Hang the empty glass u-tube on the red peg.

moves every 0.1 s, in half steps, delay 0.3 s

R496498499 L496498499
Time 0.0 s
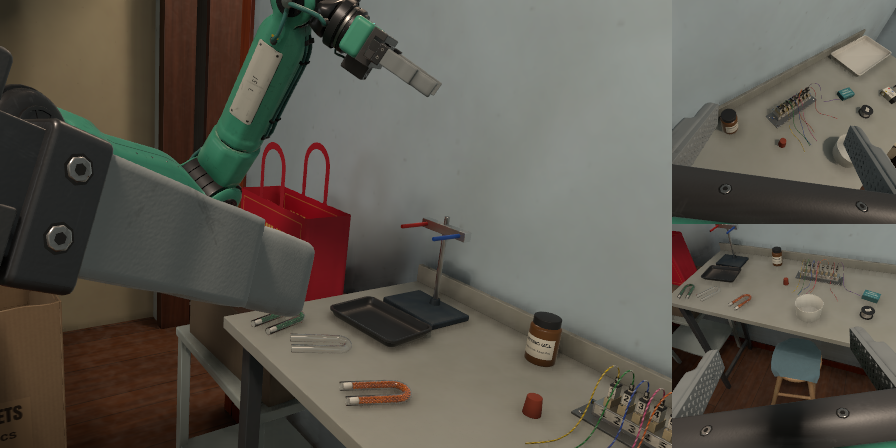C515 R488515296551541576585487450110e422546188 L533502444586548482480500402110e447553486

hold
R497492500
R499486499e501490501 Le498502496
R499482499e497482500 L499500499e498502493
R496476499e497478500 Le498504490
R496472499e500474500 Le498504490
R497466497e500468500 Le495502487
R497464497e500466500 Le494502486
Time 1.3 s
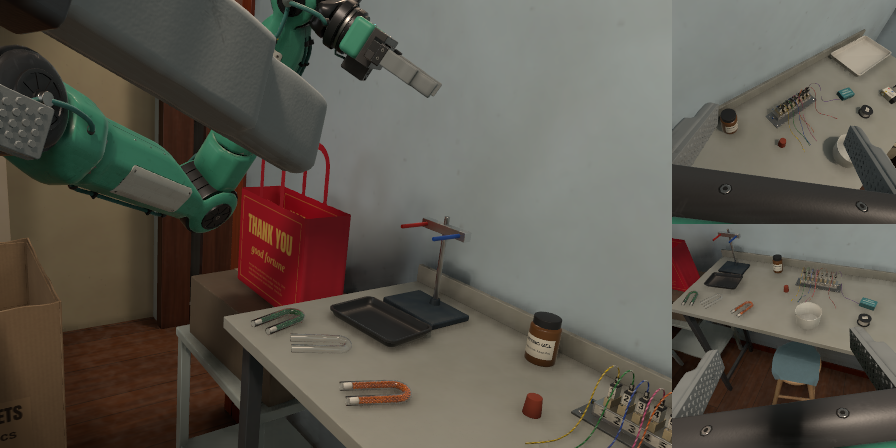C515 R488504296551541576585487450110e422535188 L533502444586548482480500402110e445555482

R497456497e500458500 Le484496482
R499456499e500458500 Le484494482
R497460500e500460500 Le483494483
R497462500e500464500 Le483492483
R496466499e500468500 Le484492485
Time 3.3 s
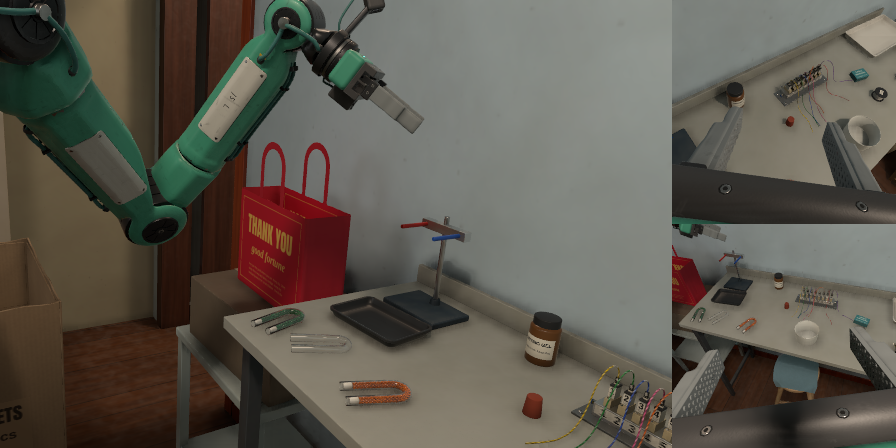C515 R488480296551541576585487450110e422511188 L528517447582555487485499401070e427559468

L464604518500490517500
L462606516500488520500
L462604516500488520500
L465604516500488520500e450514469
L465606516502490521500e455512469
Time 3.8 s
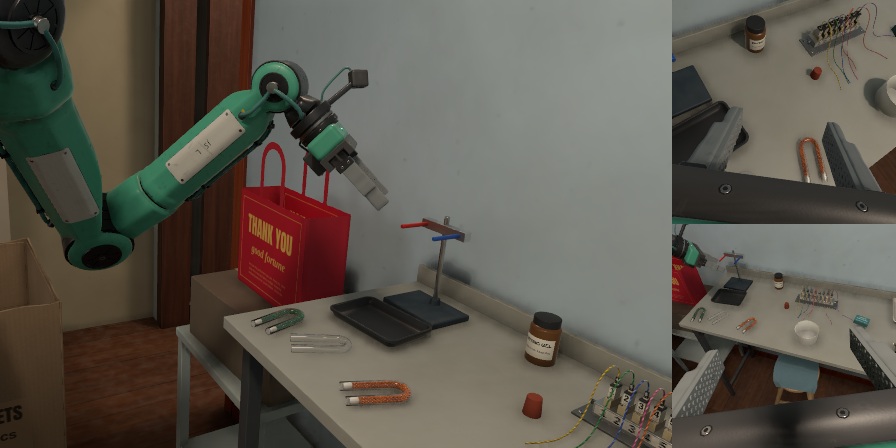C515 R488481296551541576585487450110e422511188 L519548452572569495496498400070e406569458

L465604516502488521500
L465606516502488521500
L466600515500488520500
L471584513499488518500
L478564509499490516500
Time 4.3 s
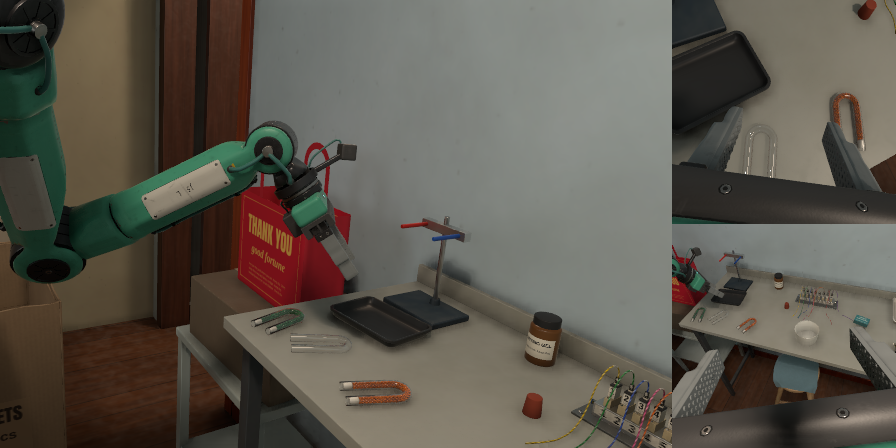C515 R488481296551541576585487450110e422511188 L510576457558582503507499400070e394572451

L487534505
L494510500
L497498500501500501500
hold
hold
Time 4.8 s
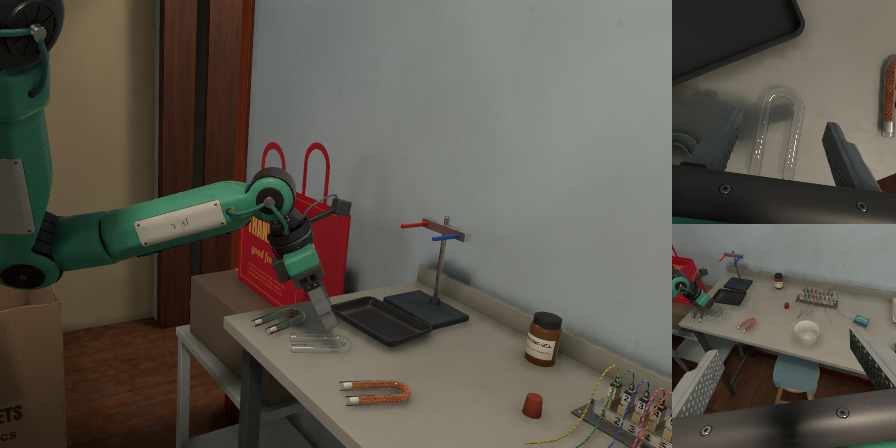C515 R488481296551541576585487450110e422511188 L505593459547588507515499401070e391573448

hold
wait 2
L497496500
hold
hold
L497498500
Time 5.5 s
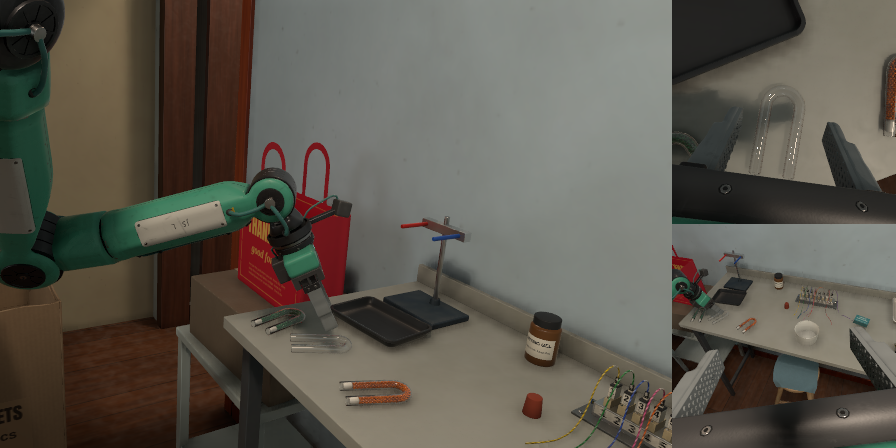C515 R488480296551541576585487450110e422511188 L505593459546588507515500401070e391573448

hold
L499506501
L501518501
L503530500500502500500
L506538500
L506538500e501510484
L506530500e504512484
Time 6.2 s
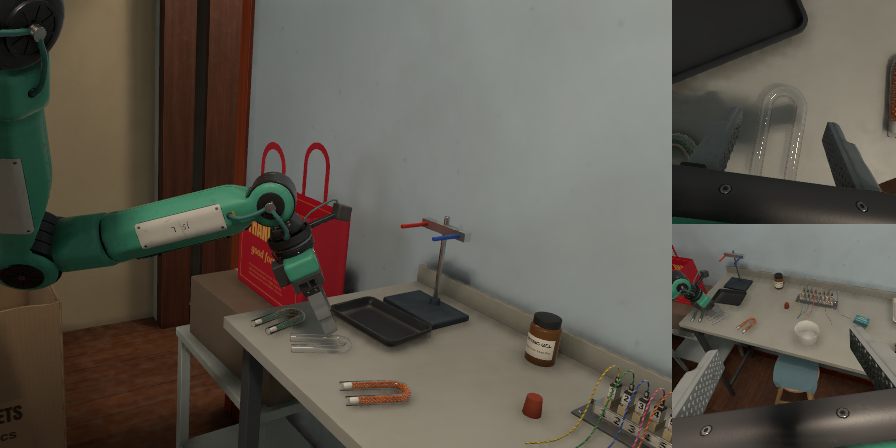C515 R488480296551541576585487450110e422511188 L505596459546588507515500401070e391573448

L504520501
L503512500
L500506500
hold
L499500501
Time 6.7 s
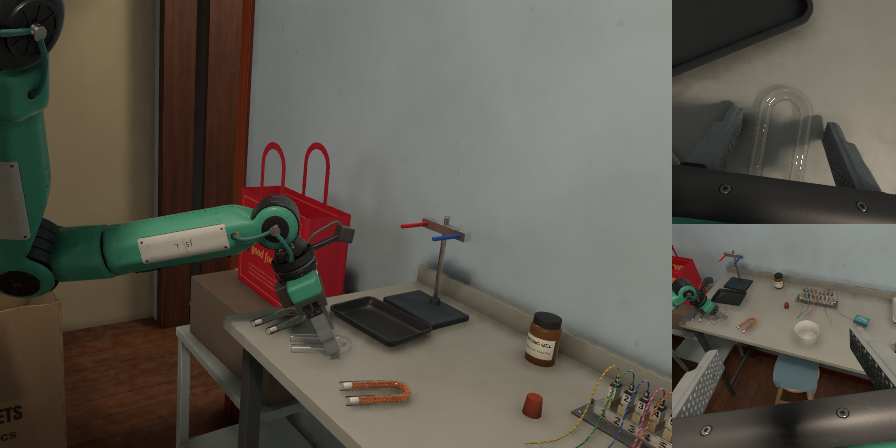C515 R488481296551541576585487450110e422511188 L507604460546588507514500401070e391575445

hold
hold
L499498499499500499475
hold
L497498500
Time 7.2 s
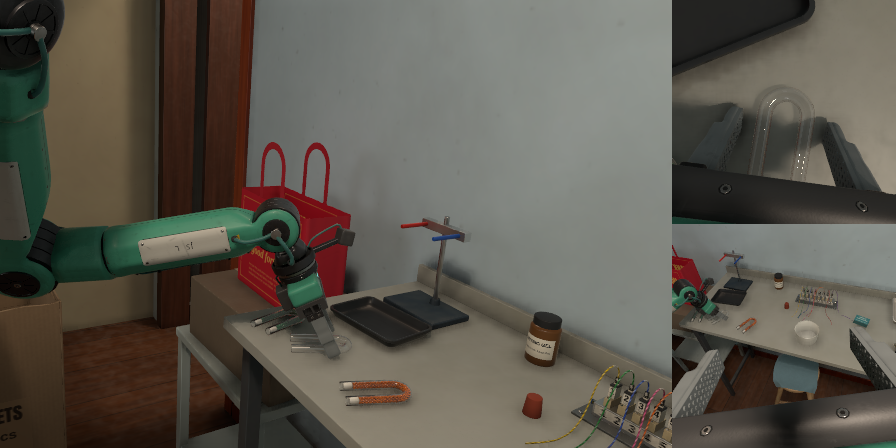C515 R488480296551541576585487450110e422511188 L507605460546588507514500401070e391575445

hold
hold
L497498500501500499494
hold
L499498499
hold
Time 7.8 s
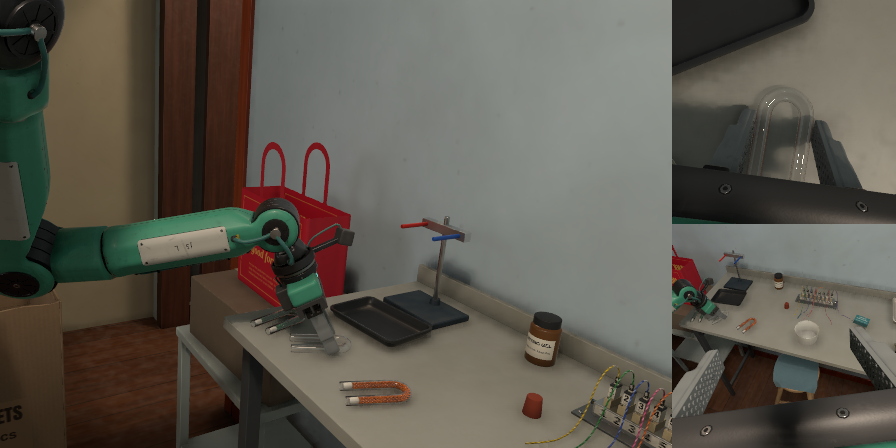C515 R488480296551541576585487450110e422511188 L507605460547588506514500401049e391575445

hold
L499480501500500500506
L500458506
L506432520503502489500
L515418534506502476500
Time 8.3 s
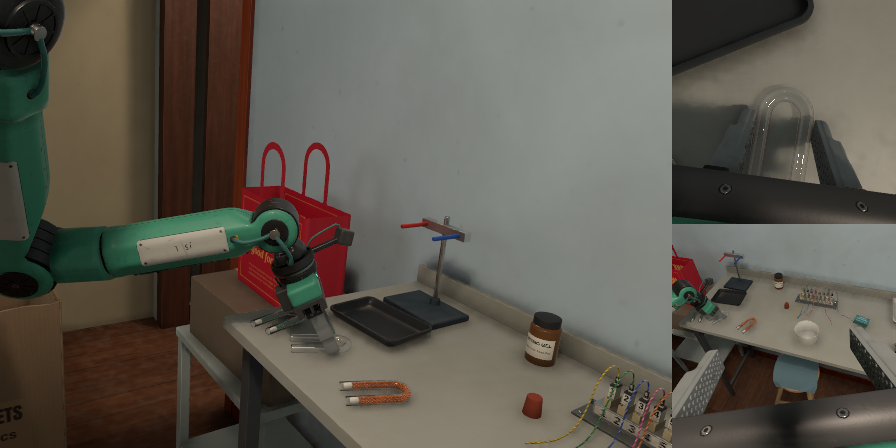C515 R488481296551541576585487450110e422511188 L507603460547588507514500401049e391575445

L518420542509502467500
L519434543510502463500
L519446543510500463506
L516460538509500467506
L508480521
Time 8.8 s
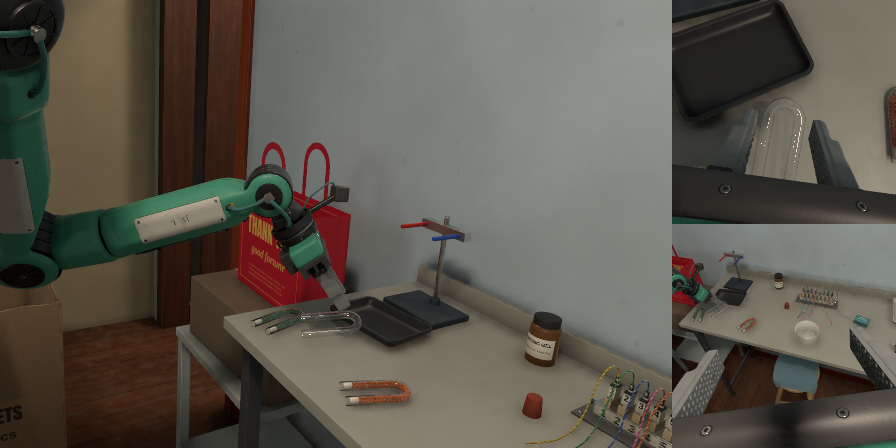C515 R488480296551541576585487450110e422511188 L511587467562578510513502401045e390573448

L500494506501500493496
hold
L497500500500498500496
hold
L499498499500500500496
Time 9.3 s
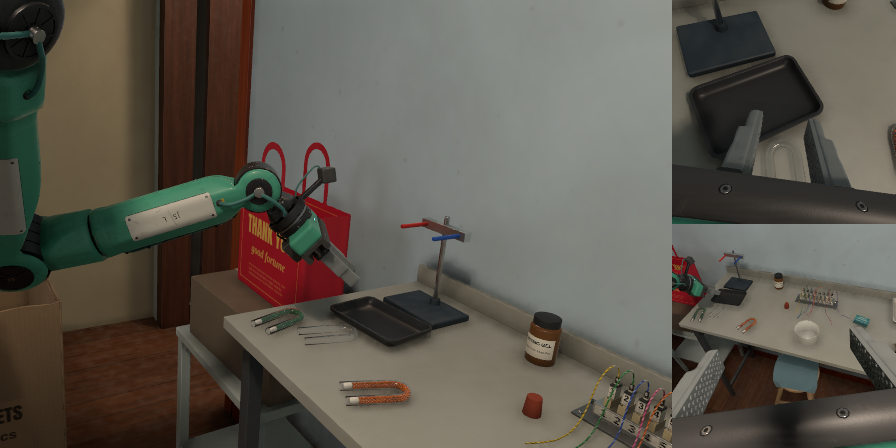C515 R488481296551541576585487450110e422511188 L514580473575565513513505401037e386573446

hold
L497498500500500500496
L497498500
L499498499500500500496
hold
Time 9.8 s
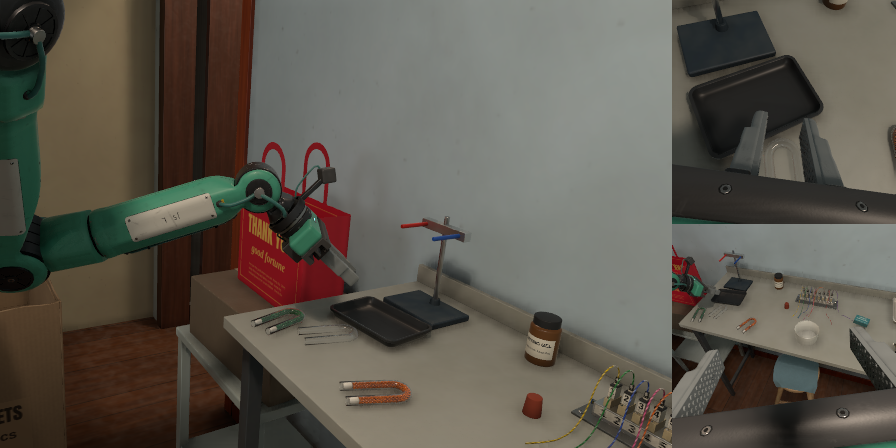C515 R488480296551541576585487450110e422511188 L514580473575565513513505401025e386573446

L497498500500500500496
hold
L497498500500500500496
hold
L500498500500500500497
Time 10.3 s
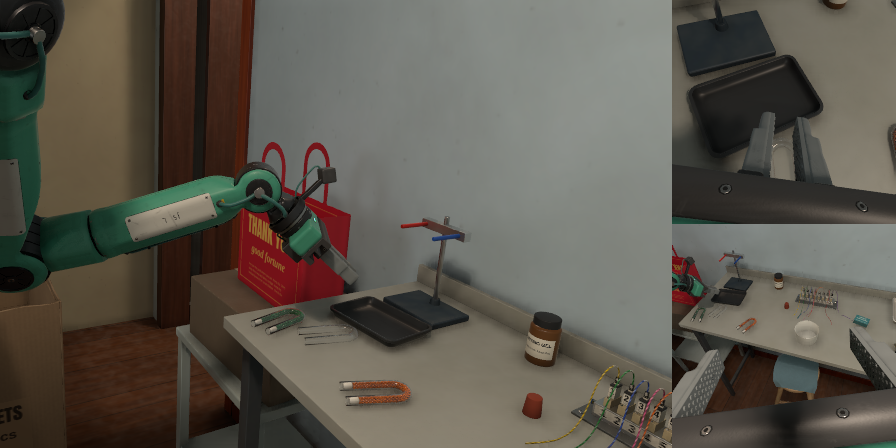C515 R488480296551541576585487450110e422511188 L514580473574565513513505401017e386573446

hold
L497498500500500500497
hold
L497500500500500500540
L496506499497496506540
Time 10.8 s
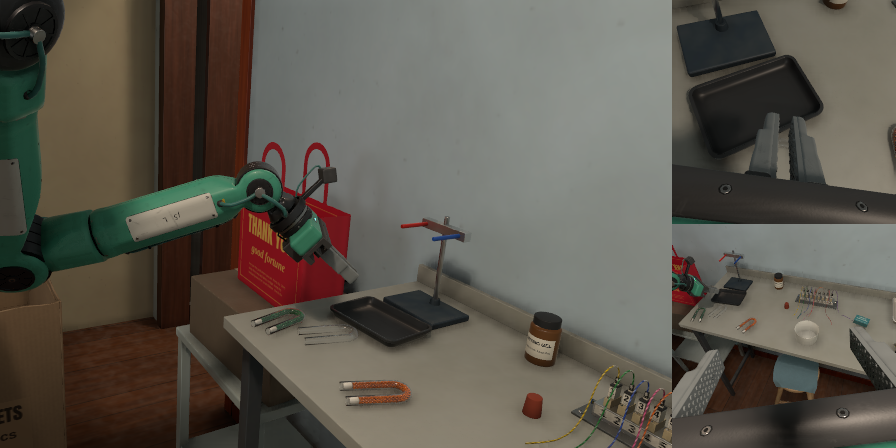C515 R488480296551541576585487450110e422511188 L514580473574566513513505401004e387573446

L493512496495490511540
L490516493492486517534
L488518492492486520500
L486518492492484523500
L484520490491484524500
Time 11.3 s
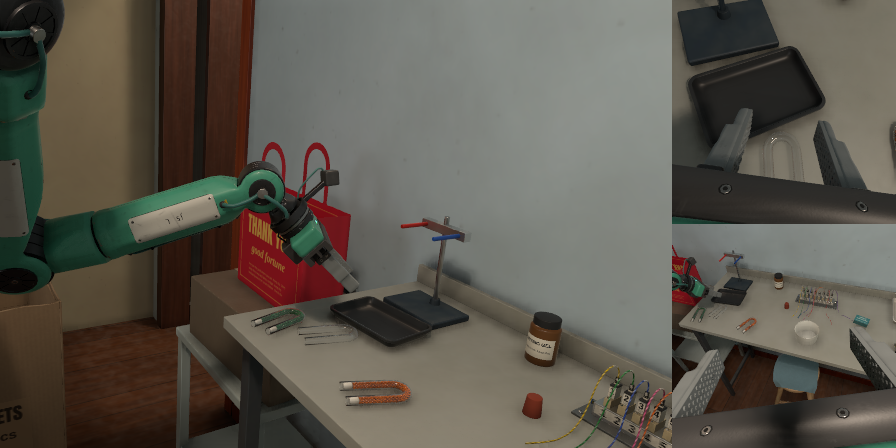C515 R488480296551541576585487450110e422511188 L513583472568571515519503402070e389574445

L483522489491484524500
L483526489492484523500
L484528490493486519500
L487522496493490513500
L491512497496496507500
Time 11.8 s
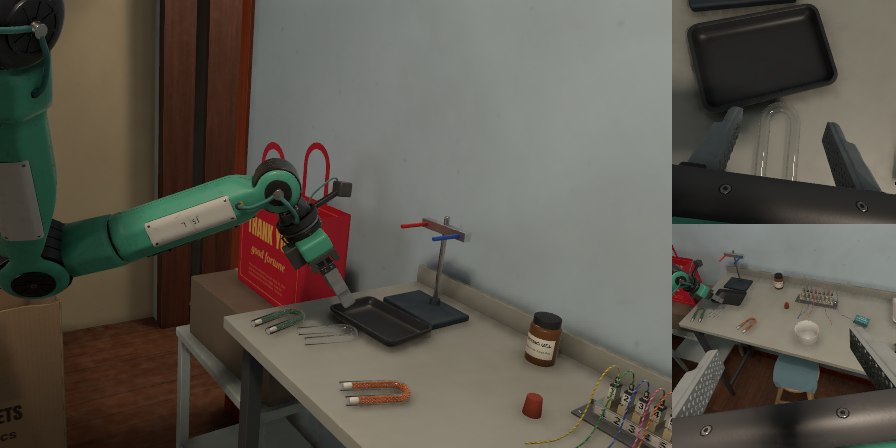C515 R488480296551541576585487450110e422511188 L509589469550585518533500406070e396575446

L496502499
hold
hold
L501512501
L503526503
L504538504
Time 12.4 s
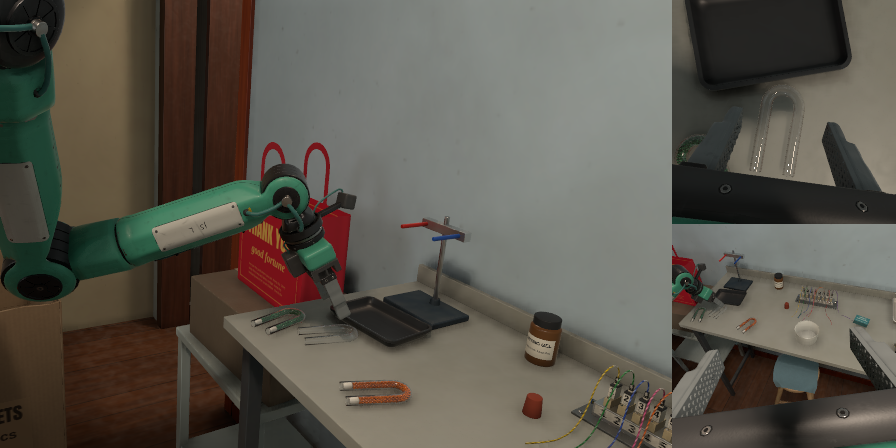C515 R488480296551541576585487450110e422511188 L508592469543588517537500407070e397576446

L506542503
L506538503
L504528501
L501518501
L500510500
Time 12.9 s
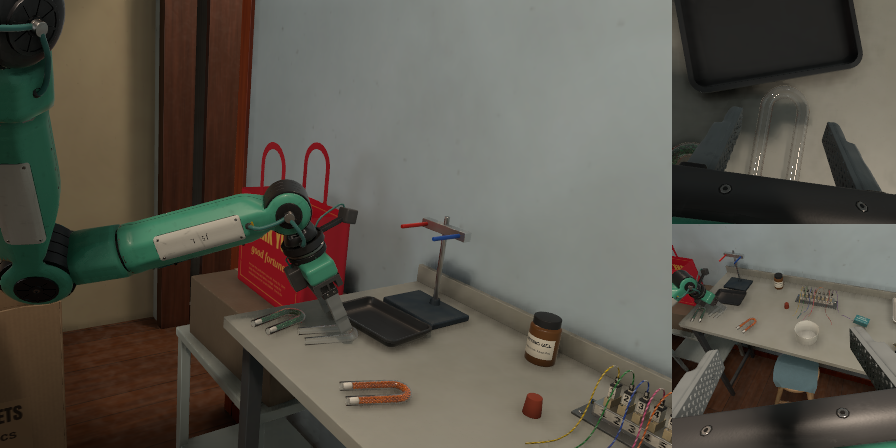C515 R488480296551541576585487450110e422511188 L509600470543588517537500407070e397576444

L499504501
hold
hold
hold
L499498499500498500475
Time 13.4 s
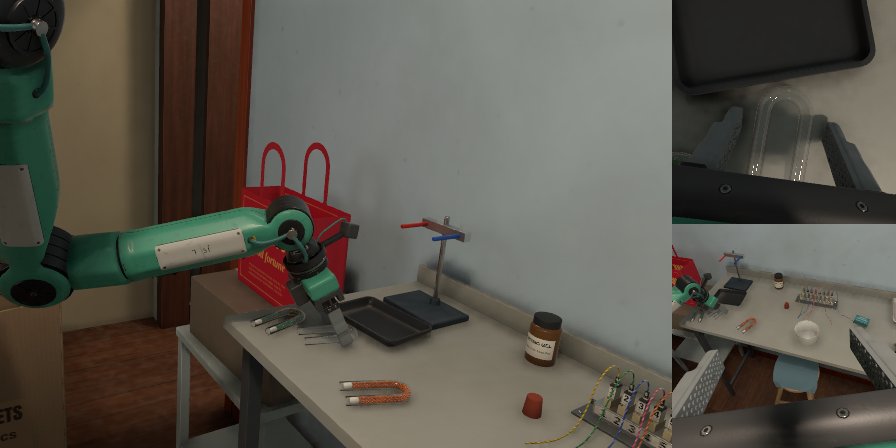C515 R488480296551541576585487450110e422511188 L510605470543588517537500407070e397577443

hold
hold
hold
hold
L497498500499500499494
hold
